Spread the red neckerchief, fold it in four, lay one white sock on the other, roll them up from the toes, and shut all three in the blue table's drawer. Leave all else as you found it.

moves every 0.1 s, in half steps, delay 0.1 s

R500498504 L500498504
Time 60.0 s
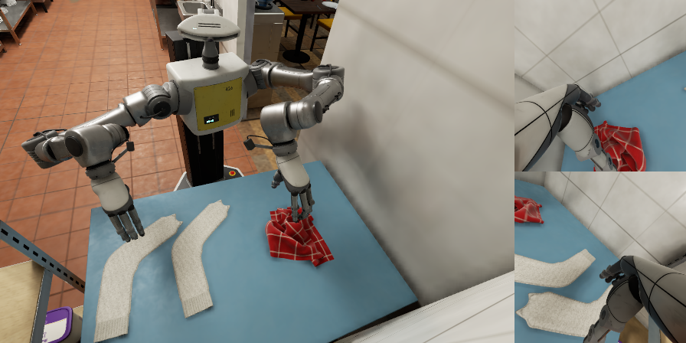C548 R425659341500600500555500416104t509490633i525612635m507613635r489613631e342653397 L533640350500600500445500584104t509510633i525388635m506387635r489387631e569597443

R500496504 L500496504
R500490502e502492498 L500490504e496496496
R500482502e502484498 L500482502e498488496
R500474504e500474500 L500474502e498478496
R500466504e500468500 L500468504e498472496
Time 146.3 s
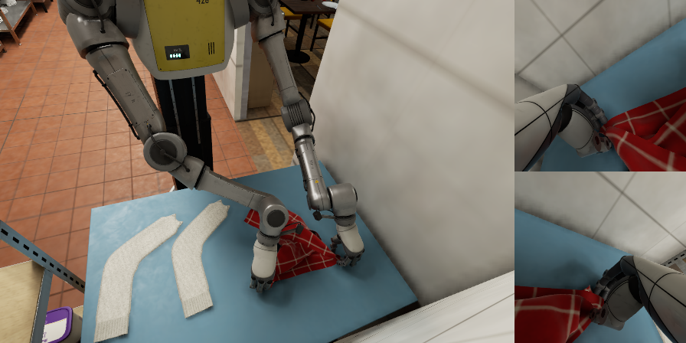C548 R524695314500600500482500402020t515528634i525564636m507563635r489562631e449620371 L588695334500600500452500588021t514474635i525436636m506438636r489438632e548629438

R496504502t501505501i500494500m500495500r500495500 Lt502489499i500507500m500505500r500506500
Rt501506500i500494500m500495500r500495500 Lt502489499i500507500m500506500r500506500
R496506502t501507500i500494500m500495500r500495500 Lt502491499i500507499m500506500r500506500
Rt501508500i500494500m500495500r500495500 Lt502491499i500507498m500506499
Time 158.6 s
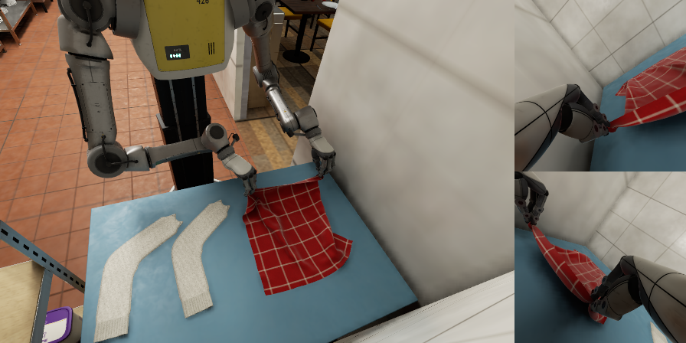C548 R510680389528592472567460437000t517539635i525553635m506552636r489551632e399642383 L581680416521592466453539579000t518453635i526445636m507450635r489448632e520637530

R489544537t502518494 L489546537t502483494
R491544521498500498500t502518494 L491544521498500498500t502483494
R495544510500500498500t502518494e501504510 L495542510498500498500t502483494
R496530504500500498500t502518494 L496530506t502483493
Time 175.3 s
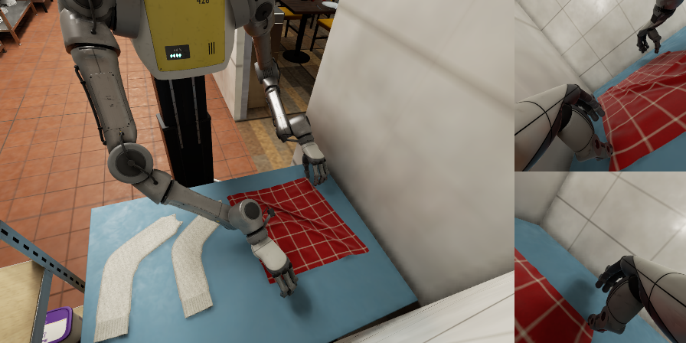C548 R537689310525590466554457427050t513518634i525583635m506584635r489584631e430622360 L576689413518591462462543582050t513483634i525416635m507416636r489416631e523636530

R498522502 L496522500
L496512500
R498504502
hold
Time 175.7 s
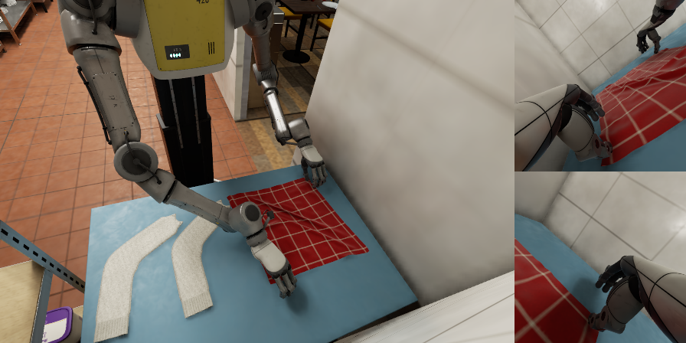C548 R537692311525590466554457428047t514520634i525583635m506584635r489584631e432623362 L575692413518590462462543582048t513480634i525416635m507416636r489416631e521637529

hold
R495500492t499496501 L503504508t500502500
R495500484 L509504517t500503500
R493500480 L514502525500500500500
R495502482t499495500 L514500527t499505500
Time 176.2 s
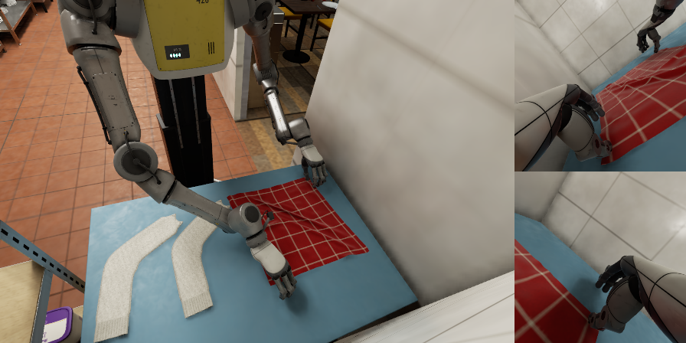C548 R537692309525591466554458427048t514520634i525583635m506584635r489584631e432622361 L577692415518591462462542582046t514479634i525416635m507416636r489416631e523635531

R493502480 L512500525t499506500
R493502482t499494500 L510502523t499506500
R493502488 L505502516
R496502494 Lt499506501
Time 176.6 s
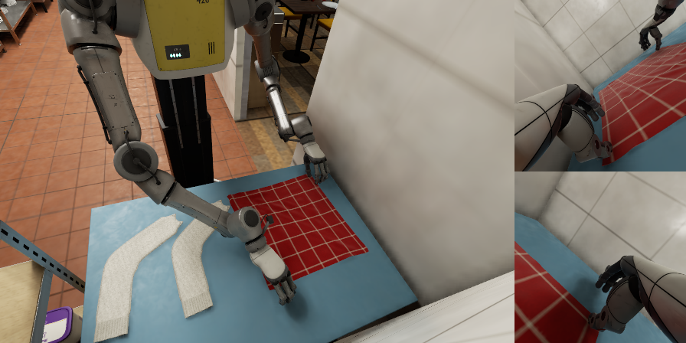C548 R536692306525591466554458427049t513519634i525583635m506584635r489584631e432622361 L579692419518591461462543582047t514480633i525416635m507416636r489416631e524633534

Rt499494501 Lt499507501
hold
R496502498
L500502502t499508501e488508495
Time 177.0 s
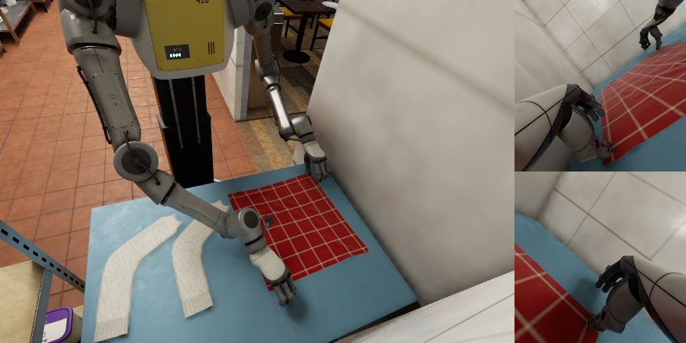C548 R536692305525591466554458427049t513519634i525583635m506584635r489584631e432621361 L579692419518591461462542582048t514480634i525416635m507416636r489416631e524633534

Le473514490
Lt499508501e463520485
Rt499494500 Lt499508500e456522479
Lt499509500e450522473
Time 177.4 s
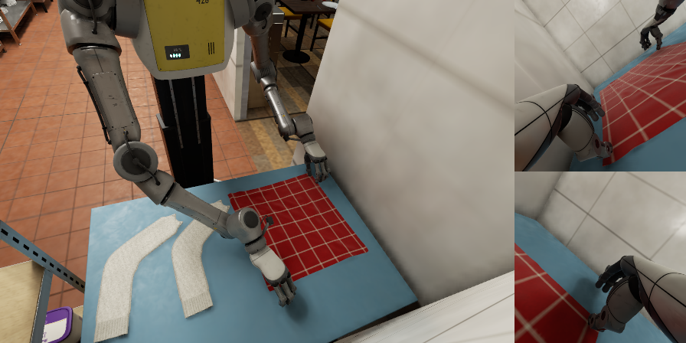C548 R536692305525591466554458427049t513518634i525583635m506584635r489584631e432622361 L579692419518590461462543582048t513481634i525416635m507416636r489416631e517637531

Le446524468
Le441526460
Rt499494501 Le437528452
Le432530439
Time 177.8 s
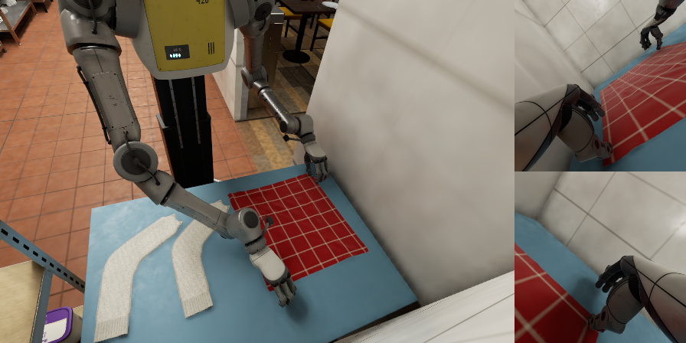C548 R536692305525591466554458427049t513518634i525583635m506584635r489584631e432621361 L579692419518590461462543582049t513481634i525416635m507416636r489416631e506641524

Le427530425
Lt498509501e426528411
Rt499493500 Le433522406
Lt498509500e457512435
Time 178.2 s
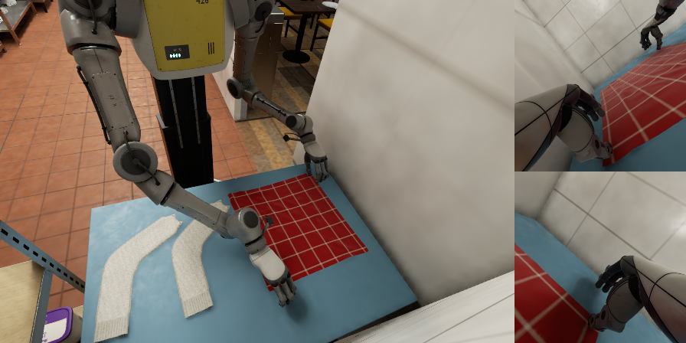C548 R536692305525591466554458427049t513518634i525583635m506584635r489584631e432622361 L579692419518590461462543582049t513481634i525416635m507416636r489416631e491647508

hold
hold
hold
hold
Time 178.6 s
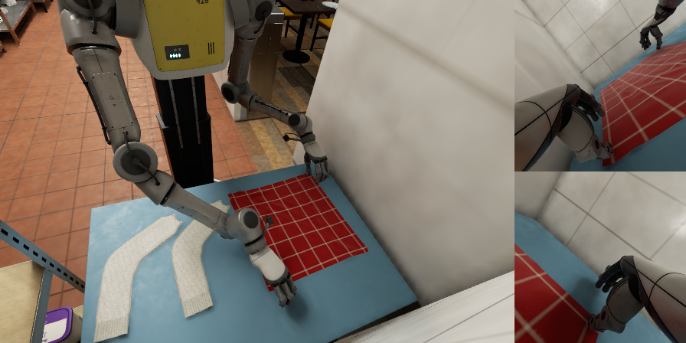C548 R536692305525591466554458427050t513518634i525583635m506584635r489584631e432621361 L579692419518591461462543582049t513482634i525416635m507416636r489416631e489647504

R496474502506500504500t498489500i499504500m500504500r500504500e490484479 L500474496506502504500t498513500i500496500m500496500r500496500e512502503
R495448508513502509500t498487499i499505500m500505500r500505500e477472459 L501448488515500507500t497516500i500495500m500495500r500495500e530504504
R482438533517506511500t499494499e465472458 L508438469519498509500t499505500e549508491
R466450562519510513500t500503500i500502500e460486471 L513448455521496511500t501495500e564510473
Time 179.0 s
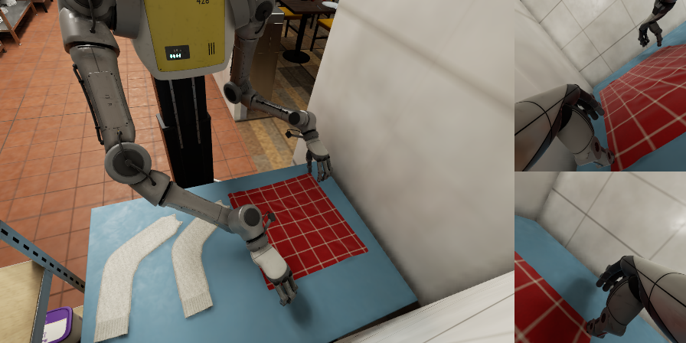C548 R535684308521594472554466423065t511507634i524588635m506588635r489589631e428618355 L580685417514594469460534585067t511495634i525412635m507412636r489411631e494648504

R456462583521514515500t501506500e463496485 L518460445521494511500t501492500e577510461
R454472591521514515500e470506496 L520470438521492511500e587508458
R452476594521516513500e476510504 L520476436521492509500e595502457
R452478592521516513500e480512507 L520476438521494509500t500499500e599496457
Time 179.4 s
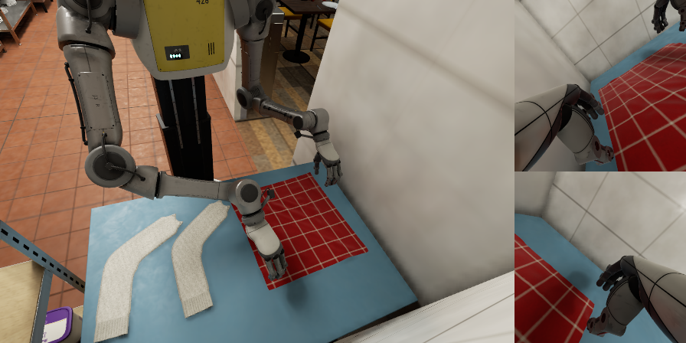C548 R525678326511598485548481414060t512513634i525588635m506589635r489589631e420619353 L584678405507599484454517587060t512488634i525412635m507411636r489411631e511649497

R454478587521516513500e487514511 L518478441519494509500e595492453
R458480581519514513500e493516513 L516480447517494509500e576492441
R465484567515512511500e497514512 L513482455515496507500
R473488550511508509500e501510510 L508484465510498505500
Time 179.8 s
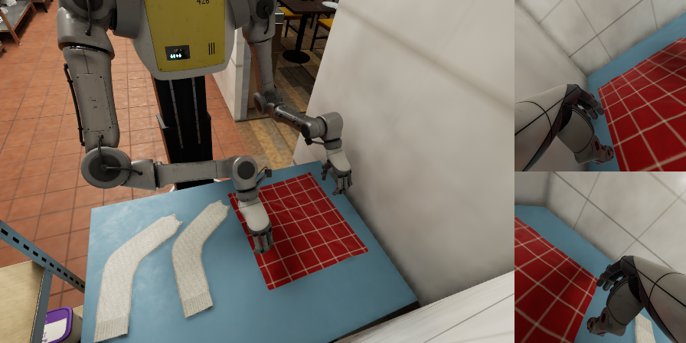C548 R516674343502600497540497408060t512513634i525588635m506589635r489589631e417622355 L588674393501600498450502587060t512487634i525412635m507411636r489411631e527648486

R482492529508504505500 L503490482506498502500
hold
R496496504 L498498502500500500500
hold
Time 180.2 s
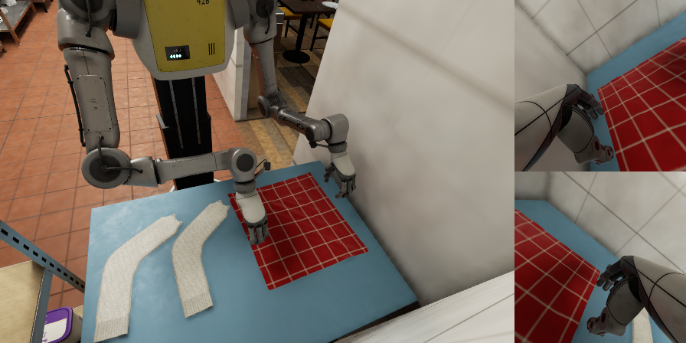C548 R515674346500600500539500408060t512513634i525588635m506589635r489589631e416623356 L589674392500600500449500586060t512487634i525412635m507411636r489411631e529648482

hold
R509510509500502500500 L504510476
R517524517 L509524451
R521538521500502500500 L512536437
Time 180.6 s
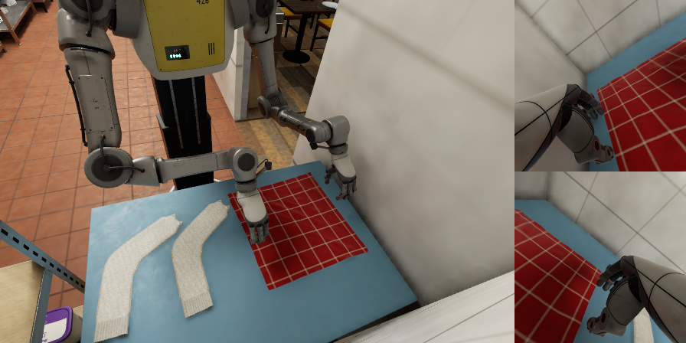C548 R517676347500600500538500407060t512513634i525588635m506589635r489589631e419624358 L590676387500600500449500586060t512487634i525412635m507411636r489411631e530647478

R519546521500502500500 L512544439
R509550515e517512521 L505548460
R501546508e509508513 L499546484e506496494
R496528502 L498528500e509498507
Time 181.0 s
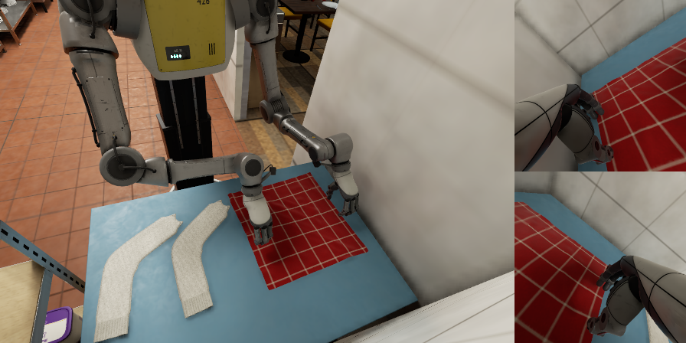C548 R520687350500600500537500407060t512513634i525588635m506589635r489589631e422626362 L592687379500600501449500586060t512487634i525412635m507411636r489411631e531646472

R496510502
hold
R498498500
L496500500
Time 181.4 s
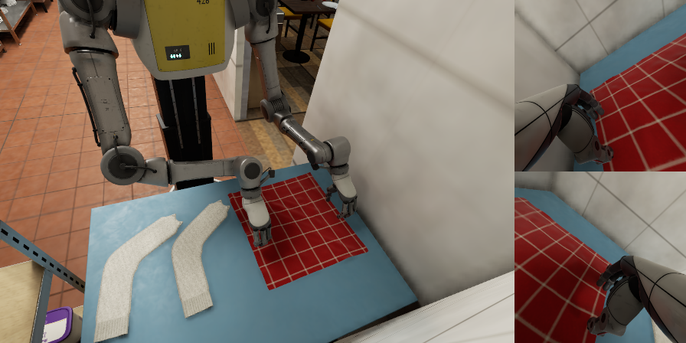C548 R520688350500600500537500407060t512513634i525588635m506589635r489589631e422627363 L592687379500600500449500586060t512487634i525412635m507411636r489411631e532646473

hold
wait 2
L496498500
hold
hold
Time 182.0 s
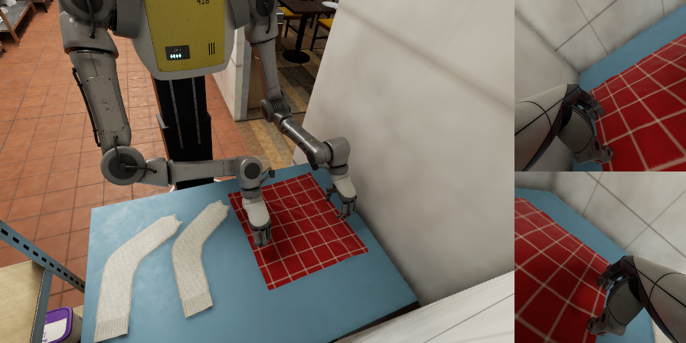C548 R520688350500600500537500407060t512513634i525588635m506589635r489589631e422627363 L591688379500600500449500586060t512487634i525412635m507411636r489411631e532647473

hold
R498518502 L498516502
R496536502 L500534502
R496540502498500500500 L500540502
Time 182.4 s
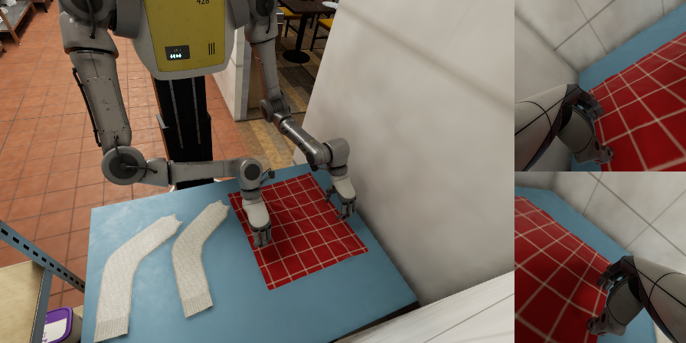C548 R520691350500600500537500407060t512513634i525588635m506589635r489589631e422628364 L592691379500600500449500586060t512487634i525412635m507411636r489411631e531647473

R496532500 L498530500
R496520502 L498516500
L498504500
hold
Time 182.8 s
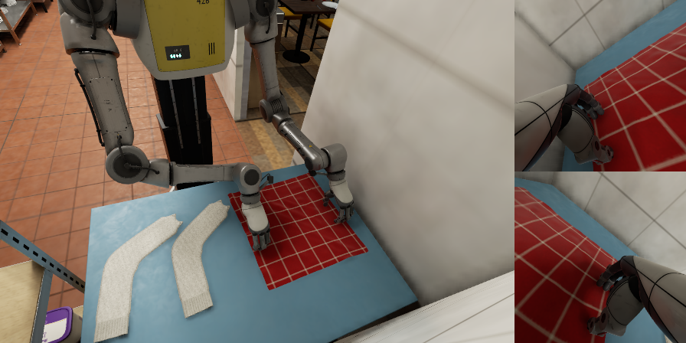C548 R520695350500600499537499407059t513513634i525588635m506589635r489589631e423629366 L592695379500600500449501586060t512487634i525412635m507412635r489411631e531647473

hold
Rt500501500i500498500m500499500r500498500 L498502500t500498500i500502500m500502500r500502500
Rt501505500i500495500m500495500r500495500 L498504502t501495500i500505500m500505500r500505500
L496504502i500505500
Ri500495500r500495500 Li500505500m500505500r500505500
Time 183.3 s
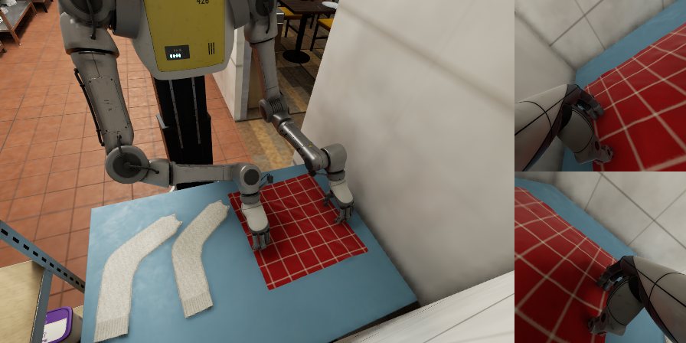C548 R519695350500600499537499407053t513516633i525584635m506585635r489585631e423629366 L592695378501600500449501586053t513485634i525415635m507416635r489415631e531647473

Rt501504500i500495500m500496500r500495500 Lt501495500i500505500m500505500r500505500
R500504500m500496500r500495500 Li500505500m500505500r500505500
Rt501504500i500495500m500496500r500495500 Lt501495500i500505500m500505500r500505500
Ri500496500m500496500r500495500 Lt501495500i500505500m500505500r500505500
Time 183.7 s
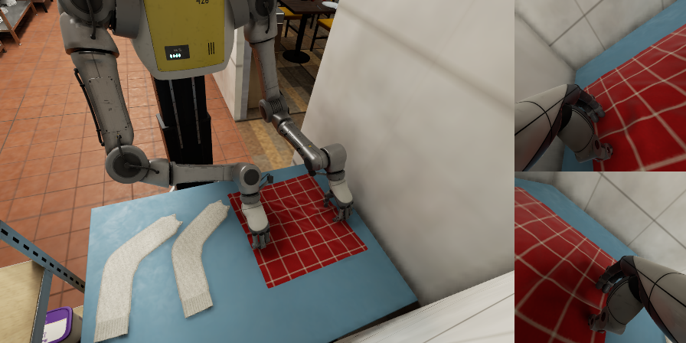C548 R520695350500600499537499407047t513518633i525581635m506581635r489579631e423629366 L592695378501600499449501586046t513483634i525420635m507421635r489421631e531647473

R498504502i500496500m500496500r500495500 Lt501495500i500505500m500505500r500505500
Rt501504500i500496500m500496500r500495500 L498504500t501495500i500505500m500505500r500505500
Ri500496500m500496500r500495500 Lt501494500i500505500m500505500r500505500
R498504502i500496500m500496500r500495500 L496504502i500505500m500505500r500505500
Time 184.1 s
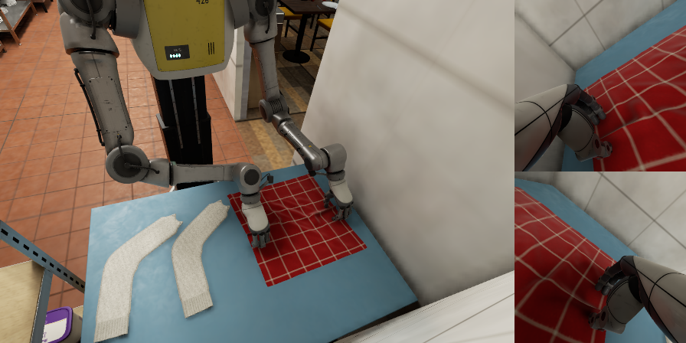C548 R520695350500600499537499407038t514521633i525576635m506576635r489572631e423629366 L592695378500600500449500586036t514479634i525426635m507428635r489428631e531647472

Rt501504500i500496500m500496500r500495500 L496504502t501494500i500505500m500505500r500505500
Ri500496500m500496500r500495500 Lt501494500i500505500m500505500r500505500
R498504502i500496500m500496500r500495500 Lt501494500i500505500m500505500r500505500
Rt501504500i500496500m500496500r500495500 Lt501493500i500505500m500505500r500505500
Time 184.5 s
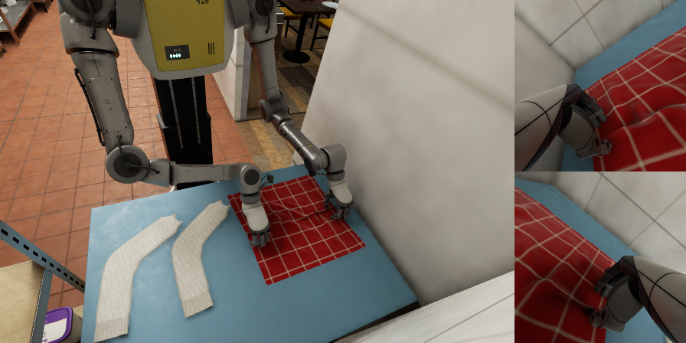C548 R520695351500600499537499407032t514524634i524572635m506571635r489567632e423629366 L591695378500600500449500586028t514476635i525431635m507433635r489433631e531647473

Ri500496500m500496500r500495500 Lt501492500i500505500m500505500r500505500
Ri500496500m500496500r500494500 Lt501492500i500505500m500505500r500505500
R500504500t501504500i500496500m500496500r500494500 Lt502490499i500505500m500505500r500505500
Ri500496500m500496500r500494500 L498506500t502490499i500505500m500506500r500505500
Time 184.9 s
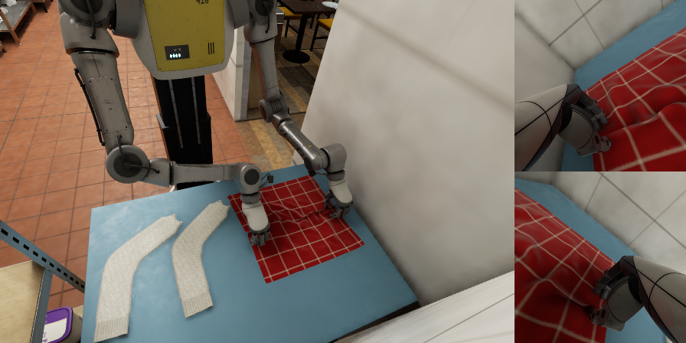C548 R520695351500600499537499407024t515526634i524567635m506566635r489560632e423629366 L591695379500600500449500586018t515473635i525437636m507440636r489440631e531647472

Rt501504500i500496500m500496500r500494500 Lt502490499i500506500m500506500r500505500
R498504502t501505500i500496500m500496500r500494500 Lt501492500i500506500m500506500r500505500
R498504502i500496500m500496500 Lt501493500i500506500m500506500r500505500
Rt501505500i500496500m500496500 Lt501493500i500506499r500504500
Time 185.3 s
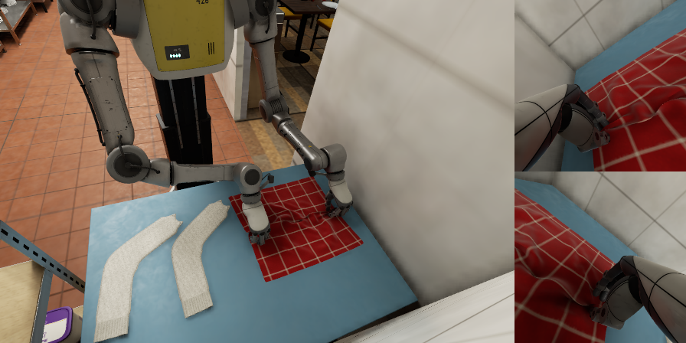C548 R520695351500600499537499407015t515530634i524561635m506561635r489552632e423629366 L591695378500600500449500586002t516464635i525445636m507448636r489447632e531647472

Rt501505500i500496500m500496500 Lt501492499
Ri500496500m500496500 L498506500t502490499
Rt501505500i500496500m500496500 Lt501492498
Rt501505500i500496500m500495500r500499500 Lt502486496i498505498m499504498
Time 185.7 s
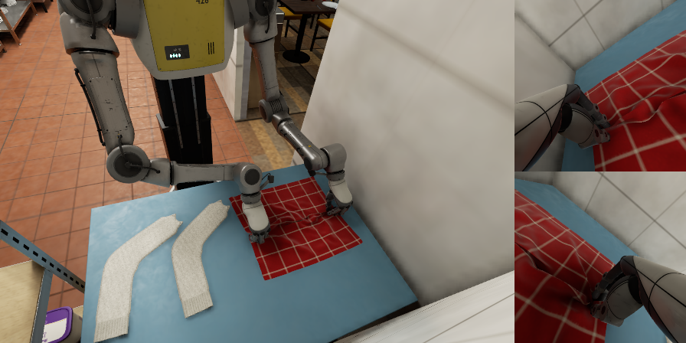C548 R520695351500600499537499407007t516534634i524557635m506557635r489552632e423629366 L591695378500600500449500586000t516463636i526447635m507448636r489448632e531647472

Rt501505500i500496500m500495500 Lt503479493i497509497m499506497
Rt501505500i500496499m500495500 Lt503477492i497510496
Rt501505500i500496499 Lt503478492
Rt501506500 L498506502t503477493
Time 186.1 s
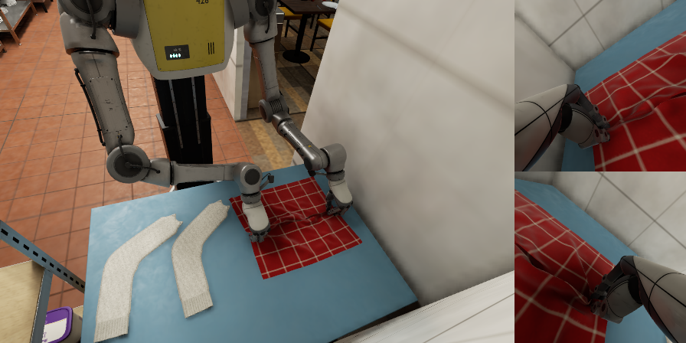C548 R520695351500600499537499407000t516538635i525553635m506552636r489551632e423629366 L591695378500600500449500586000t516463636i525449635m507448636r489448632e531647472

R498504500t500504499i500499500 Lt503477493
Rt501510497i499496498m500497498 L498504502t503477493
R498504500t502516495i498492497m500495498 Lt503477493
Rt502519494i498491497m499494498 Lt503477492
Rt502518494m499494497 Lt503477492
Rt502518494 Lt503477492m499507496
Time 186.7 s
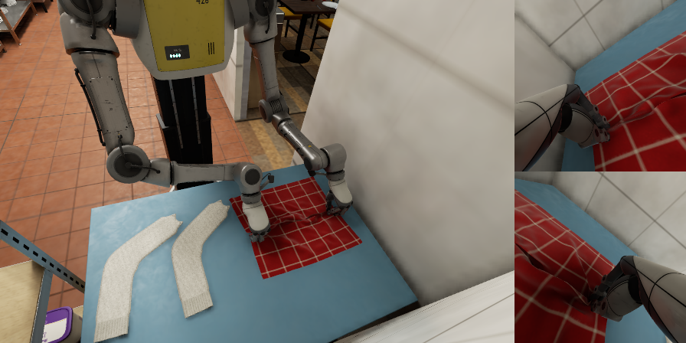C548 R520695351500600499537499407000t516538635i525552635m506551636r489551632e424629366 L591695378500600500449500586000t516463636i525449635m507447636r489448632e530647472

Rt502519494i497492497 Lt503477492
Rt502519494 Lt503477492
Rt502519494 Lt503477493
R498496500t502519494 L498498502t503477493
R498476500t502519494e499490488 L498476502t503477493
R498454500t502518494e499486480 L498454502t503477492
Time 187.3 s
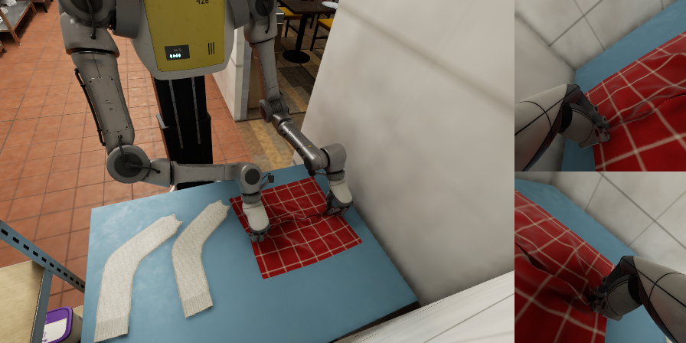C548 R520695351500600499537500407000t517539635i525552635m506552636r489551632e423629365 L591695378500600500449500586000t516463636i525449635m506447636r489448632e531647473

R498440502t502518493e499484480 L498438502t503477492
R496446502t502518493e501486484 L496442502t503477492
R498466500t502518494 L496464500t503477492
R498488500t502518494 L498488500t503478492
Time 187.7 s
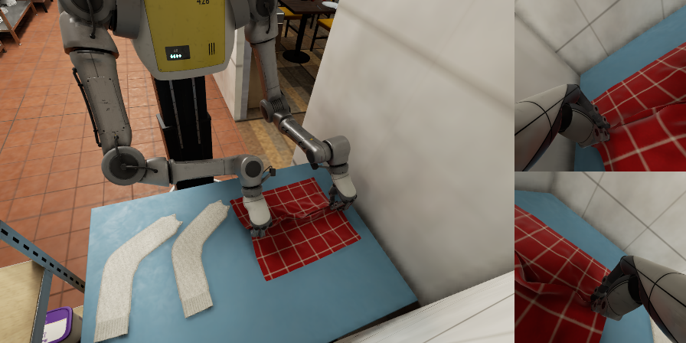C548 R520684351500600499537499407000t517539635i525552635m506552636r489551632e423626362 L591684379500600500449501586000t516462636i525449635m506447636r489448632e532646473

Rt502518494 Lt503478492
Rt502518494 Lt503477492
Rt502518494 Lt503477493
Rt502518494 Lt503477493
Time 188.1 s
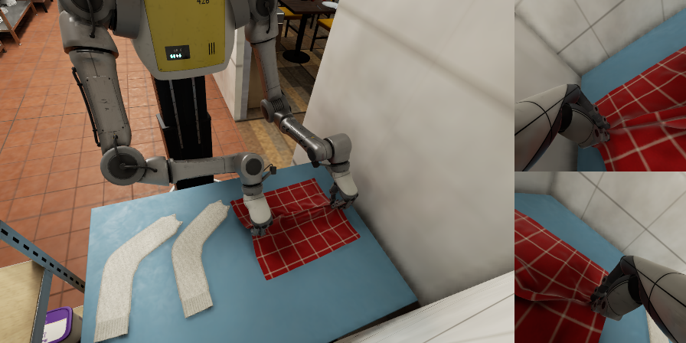C548 R520684351500600499537499407000t517539635i525552635m506552636r489551632e423626362 L591684378500600500449500586000t516462636i525449635m506447636r489448632e532646473

Rt502518494 L498496502t503477493
Rt502518494 Lt503477492
Rt502518494 Lt503478492
Rt502518494 Lt503478492
Rt502518494 Lt503477492
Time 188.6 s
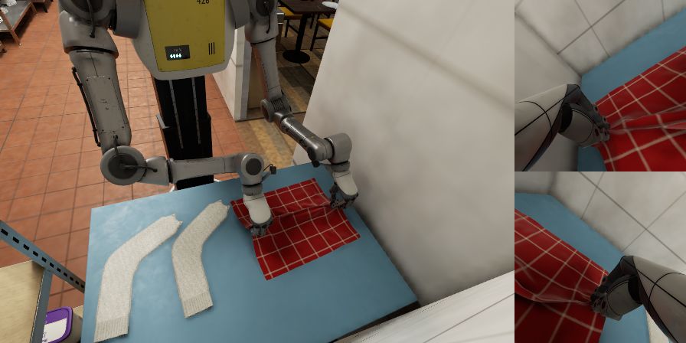C548 R520684351500600499537499407000t517540635i525552635m506552636r489551632e423626362 L591683378500600500449500586000t516463636i525449635m506447636r489448632e532646473

Rt502518494 Lt503477492
Rt502518494 Lt503477492
R498482498t502518494 L498480498t503477492
R500452494500498500500t502518494 L499450492500498500500t503477492
R501422488500496500500t502518494 L501420484500496500500t503477492
R501404484500496500500t502518494e503466464 L503404480500496500500t503477492
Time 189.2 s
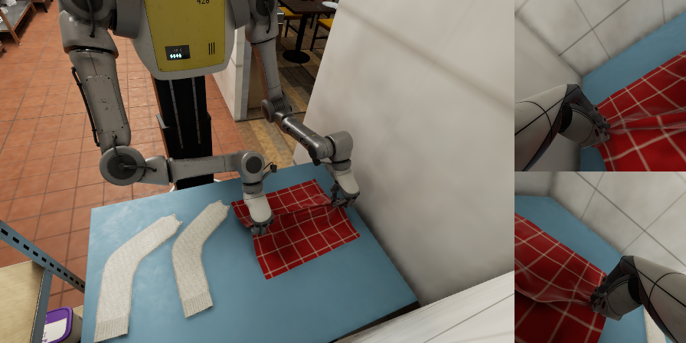C548 R521675349500600499538499408000t517540635i525552635m506552636r489551632e423624359 L592675377500600500448500585000t516463636i525449635m506447636r489448632e534645470

R502398474500496500500t502518494e507458457 L506398474500496500500t503477492
R507400463498496500500t502518494e511456459 L509400463498496498500t503477492
R514410449492496499500t502518494e513454461 L516408447494498496500t503477492
R523420434488498495500t502518494 L523418430489500493500t503477492
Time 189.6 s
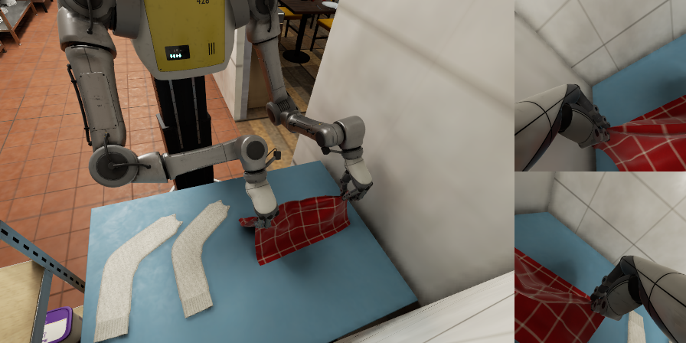C548 R523656342501600497541497409000t517540635i525552635m506552636r489551632e424615351 L594655369502600497446503584000t516463636i525449635m506447636r489448632e541641460

R527428420483500493500t502518494 L527426420485500489500t503477492
R528434414481500491500t502518494 L528434414483500489500t503477492
R523454428481500491500t502518494e508466477 L523454428481500489500t503477492
R513486457479498489500t502518493 L513486455481500487500t503477492
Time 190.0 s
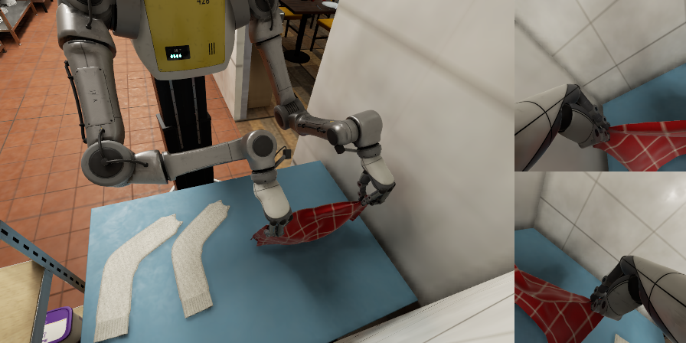C548 R528644327505599487541486410000t517540635i525552635m506552636r489551632e427607346 L600643353507599488447514584000t516463636i525449635m506447636r489448632e546635448

R498520498483500491500t502518493 L498520498483500489500t503477492
R483544539490500495500t502518493 L481544539489500493500t503477493
R473552570t502518494 L471552570t503477493
R470546580502500500500t502518494e484538527 L470546580502500502500t503477492
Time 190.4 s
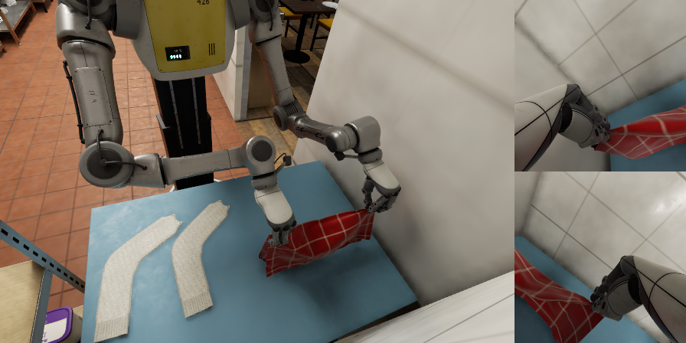C548 R527650329510597478540475412000t517539635i525552635m506552636r489551632e424613349 L599649356513597480448524582000t516462636i525449635m506447636r489448632e539641457

R468542582506500504500t502518494e488532525 L470542582506500504500t503477492
R469542578508500503500t502518494e490532527 L470542580508500505500t503477492
R469546578510500505500t502518494e488536531 L467546578508500505500t503477492
R467548578512500505500t502518494e488536533 L467548578511500507500t503477492
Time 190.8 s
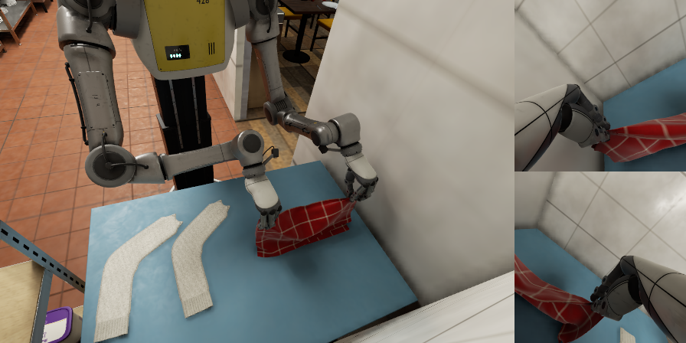C548 R522658344508598482541480411000t517539635i525552635m506552636r489551632e421620355 L593657371511598483447520583000t516462636i525449635m506447636r489448632e533646472

R469554578515500507500t502518494e490536535 L469554578513500509500t503477492
R469562576517500507500t502518494e491536537 L471560576515500511500t503477492
R471566574517500509500t502518494e489534539 L471566574517500511500t503477492
R471568572517500509500t502518494e489532539 L471568572519500511500t503477492
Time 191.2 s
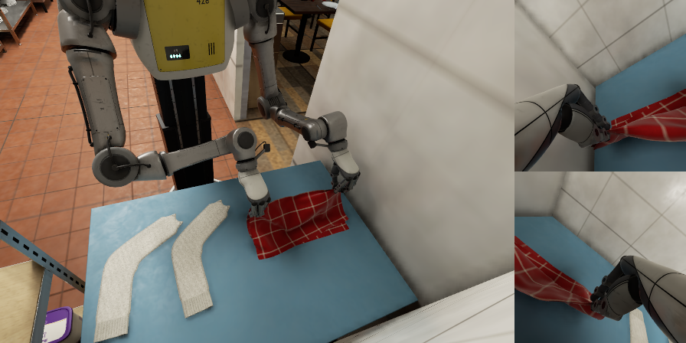C548 R515672362503600493541493409000t517540635i525552635m506552636r489551632e418628363 L586671389504600494446507584000t516462636i525449635m506447636r489448632e527648484

R473566572517500509500t502518494e489530539 L471566572517500511500t503477492
R473562570517500507500t502518494e489530537 L473562572515500509500t503477492
R473554568514500505500t502518494e488526535 L475554568513500507500t503478492
R474542562510500503500t502518494e488522533 L474542562508500505500t503478492
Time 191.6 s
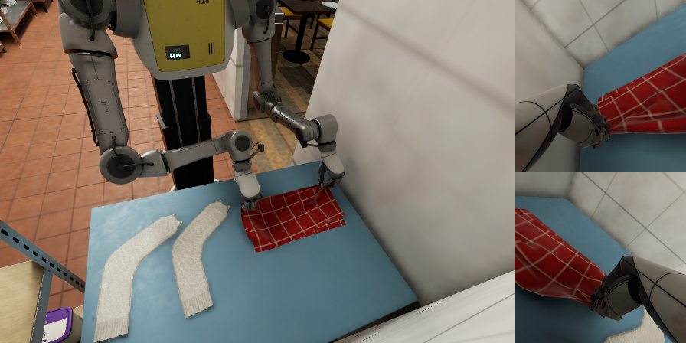C548 R509685377498600504541505409000t517540635i525552635m506552636r489551632e416634371 L581684404497600504446495584000t516462636i525449635m506447636r489448632e521648495

R476532558t502518494e490520531 L476532558504500504500t503477492
R476528558502500502500t502518494e490520531 L476526558504500502500t503477492
R476526558502500502500t502518494e492518531 L478524556t503477493
R478522554t502518494e492516529 L478520554t503477493
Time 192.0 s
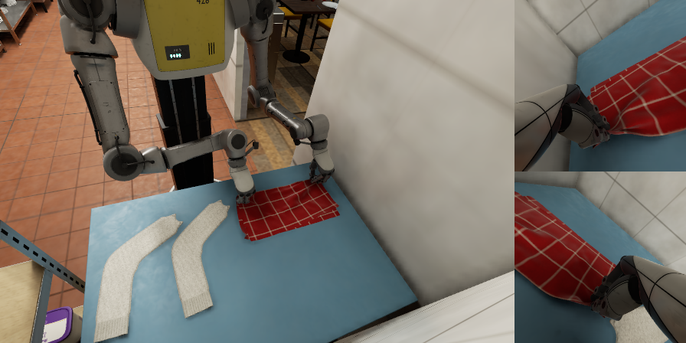C548 R505691388496600506541507409000t517540635i525552635m506552636r489551632e413638377 L577690415496600507446492584000t516462636i525449635m506447636r489448632e515647505

R483516539502500500500t502518494 L483516541t503477492
R491506521t502518494 L489508521t503477492
Rt502518494 Lt503478492
Rt502518494 L498498498502500502500t503478492
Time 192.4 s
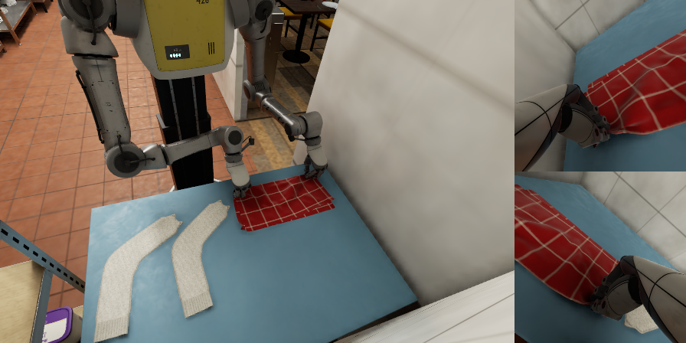C548 R503693395496600507541508409000t517540635i525552635m506552636r489551632e412640380 L574693422496600507446492584000t516462636i525449635m506447636r489448632e512647509

R498500498t502518494 Lt503477492
Rt502518494 L498498502500500500500t503477492
Rt502518494 Lt503477493
Rt501515495i498494498m500497498r500503500 Lt502481494i498505498m500504498r500498500
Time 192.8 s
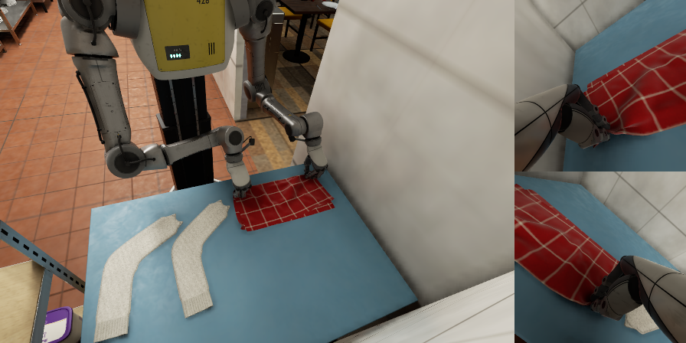C548 R503693394496600508541509409000t517540635i525552635m506552636r489551632e412640380 L574693421495600508446491584000t516462636i525449635m506447636r489448632e513647509

R498496500t499500498i501509501m501512500r499512501 L498496500t500496497i500490502m501490500r500491501
Rt497481500i501526502m500524501r500532502 L498494500t497516498i502472502m501475500r500471502
R498496500t496473499i502534500m500534500r500533501 Lt496526499i501465501m501464501r500470501
R498496500i500528498r500521499 L498494500t496526500i500473499m500475499r500479499
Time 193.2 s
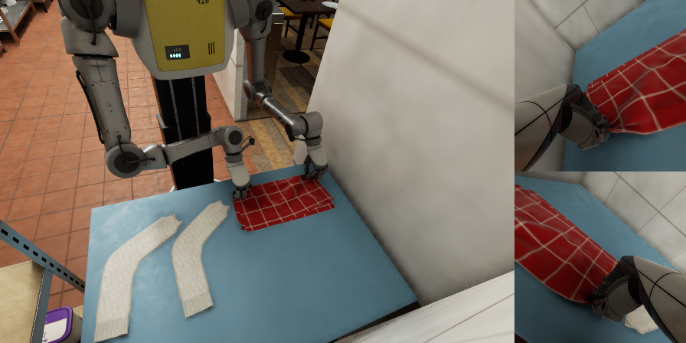C548 R503693394496600508541509409020t515531634i525567638m507569636r488572634e412640380 L574692422495600507446491584020t516468634i526433638m507430637r489430633e513647509

R498494502m500514499r500509498 Lt498513500i499485498r500491498
R498482500r500504498 L496482500r500493499
R500456500t500499500 L494456500m500499500
R504442496498494500500e511488479 L492440499500496500500
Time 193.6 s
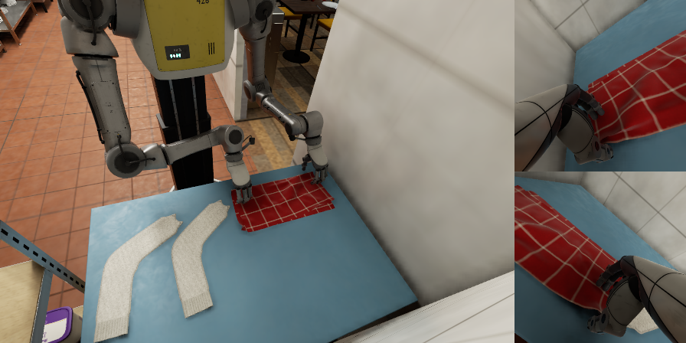C548 R503691394496600508541508409059t512513634i525588635m507588636r489588631e413640380 L574690421495600507446491584059t512487634i525411636m507412635r489413632e513646509

R511448487498482498500r500501500e509478461 L490448495498490498500e497502492
R515462479498470498500e505470450 L485462493498484496500e496502496
R518472473498464496500e500466444 L481472489498480496500e492502497
R520476471498462496500 L477476490498478498500e485504491
